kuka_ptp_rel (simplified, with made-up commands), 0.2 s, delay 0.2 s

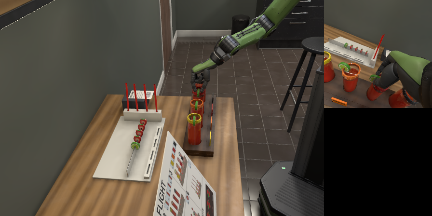R joints 1 32 94 -65 73, 500 -427 1005, 24 7 -97, 49 -87 6, 4, tips 15 33 125, 15 61 126, 6 44 66, -10 41 59. Torso joints 933. Base. Camera 1391 255 1644, -58 -60 -55, -69 72 -6

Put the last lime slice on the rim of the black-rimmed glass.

GRIP(10.1)
SET_middle({middle_x 0.0, middle_y 0.8, middle_z 1.3})
SET_ring({ring_x 0.0, ring_y 0.1, ring_z 1.1})
